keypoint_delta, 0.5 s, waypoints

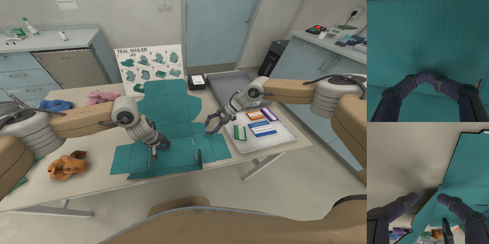R 127 530 394, -59 81 -9, 14 0 -99, 28, tips 0 -22 146, 0 22 147. L -96 542 288, 20 96 21, -96 23 -14, 0, tips 0 4 143, 0 -5 146. Base. Head -10 50. Camera 559, 0 77 64, 100 0 0

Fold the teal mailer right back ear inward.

R467468453500501508501502499i500501500 L500505498494502499503500500t500486493i500530481
